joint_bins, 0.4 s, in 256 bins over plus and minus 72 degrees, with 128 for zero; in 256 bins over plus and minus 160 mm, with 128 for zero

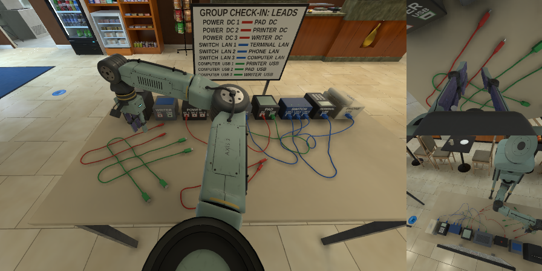R joints 17 102 -82 91 101 -98 96, 695 268 873, 1 0 -100, -35 -94 -1, 31. Torso joints 564. Base. Head 0 46. Camera 237 0 1295, 70 0 -72, 0 -100 0

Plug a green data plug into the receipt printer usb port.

157 129 130 149 132 131 168 65 128 128 128 128 128 128
